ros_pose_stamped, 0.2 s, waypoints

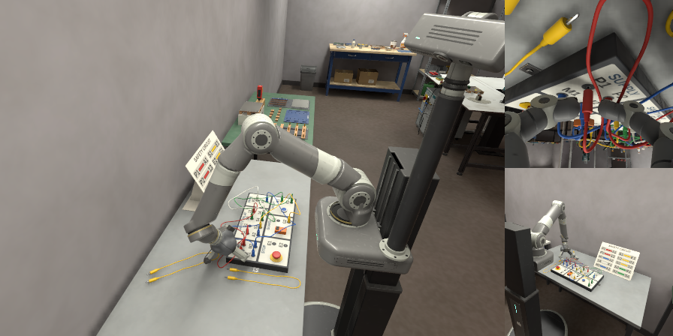R 449 2 915, -44 -47 -77, 73 -69 0, 19, tips 0 -22 158, 30 125 157, 0 20 160, -30 123 159. Base. Camera 303 886 1844, 10 -85 -51, -99 -13 2
pose: {position: {x: 0.4486, y: 0.0025, z: 0.9152}, orientation: {x: 0.864, y: 0.371, z: -0.313, w: 0.137}}
gripper: {position: 0.0188}
thumb: {thumb_x: 0.0000, thumb_y: -0.0219, thumb_z: 0.1578}
index: {index_x: 0.0303, index_y: 0.1249, index_z: 0.1568}
middle: {middle_x: 0.0000, middle_y: 0.0203, middle_z: 0.1601}
ring: {ring_x: -0.0303, ring_y: 0.1226, ring_z: 0.1589}
base: {forward: 0.0000, left: 0.0000, turn_left: 0.000}

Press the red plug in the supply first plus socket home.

pose: {position: {x: 0.4480, y: 0.0014, z: 0.9184}, orientation: {x: 0.877, y: 0.381, z: -0.268, w: 0.119}}
gripper: {position: 0.0170}
thumb: {thumb_x: 0.0000, thumb_y: -0.0217, thumb_z: 0.1582}
index: {index_x: 0.0303, index_y: 0.1248, index_z: 0.1570}
middle: {middle_x: 0.0000, middle_y: 0.0190, middle_z: 0.1600}
ring: {ring_x: -0.0303, ring_y: 0.1260, ring_z: 0.1555}
